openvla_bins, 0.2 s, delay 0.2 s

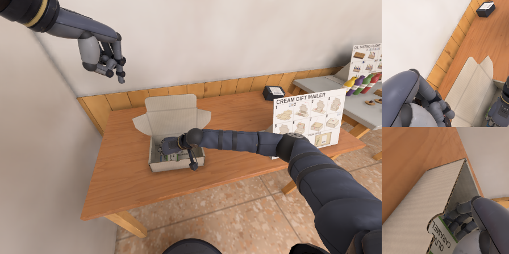R -97 126 682, -7 31 95, -99 10 -11, 55, tips 15 10 124, 21 80 126, 4 80 126, -12 73 121, -28 75 109. L -166 -113 317, 5 65 76, -44 70 -57, 0, tips 21 -44 81, 18 -48 125, 6 -43 74, -10 -40 66, -22 -39 60. Base. Head -8 44. Camera 1379, 0 -72 -70

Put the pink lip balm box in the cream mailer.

128 128 128 128 128 128 183 128 129 128 128 128 128 128 128 128 128 130 128 128 129 128 128 128 128 128 128 128 0 128 128 128 128 128 128 128 128 128 128 128 128 128 128 128 128 128 128 128 128
